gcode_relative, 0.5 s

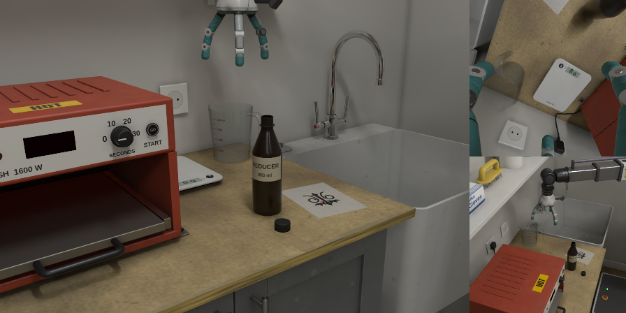R 625 375 295, 3 2 -100, 0 100 2, 140, tips 0 -78 147, 68 39 147, -68 39 147. Camera -254 979 401, 79 -53 -31, -56 -82 -2

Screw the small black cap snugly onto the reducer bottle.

G91 G1 X-92.5 Y17.0 Z8.4 A8.3 B-8.9 C-1.0 S105.9
M100 (thumb) 0.0 11.3 0.3
M100 (index) -14.3 -8.5 0.3
M100 (middle) 14.5 -8.5 0.3
